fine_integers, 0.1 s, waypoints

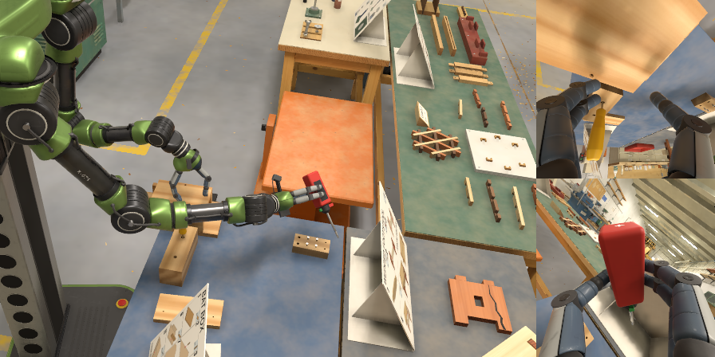R 814 -28 1020, 95 30 8, 15 -66 74, 36, tips 0 -26 145, 12 26 146, -12 27 146. L 432 65 921, 14 -33 -93, 98 21 7, 68, tips 0 43 146, 12 -42 146, -12 -42 147. Base. Camera 454 -1262 2108, 13 76 -64, 99 -9 9
81411,-2787,101974,16049,10297,19874,3576,0,-2644,14510,1152,2601,14570,-1151,2682,14587,43187,6539,92130,17832,21715,-2466,6825,0,4321,14562,1151,-4199,14627,-1151,-4229,14651,0,0,0

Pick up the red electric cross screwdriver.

82469,-3057,101959,18847,7801,20698,2196,0,602,13138,1152,-163,13619,-1151,-264,13449,43150,6535,92117,17854,21762,-2461,6784,0,4273,14562,1152,-4235,14629,-1152,-4213,14651,3,-19,2
